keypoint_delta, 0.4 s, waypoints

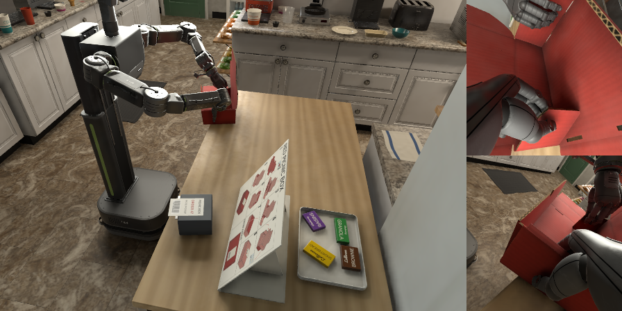R -73 848 1317, -11 99 1, -11 -2 99, 4, tips 13 32 103, 17 48 105, 3 49 103, -11 49 101, -23 48 91. L -36 825 1535, 37 91 19, -47 1 88, 0, tips 13 -33 104, 20 -43 104, 5 -42 105, -9 -36 47, -18 -35 42. Base. Camera 1757, 2 63 77, 100 -3 0

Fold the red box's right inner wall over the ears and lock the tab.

R499508511504497478504502469t503529484i499479490m500495497r500498499l500499500 L501505501499499501499500501t505479490i498507497m499510495r500501500l500500500 B500500500
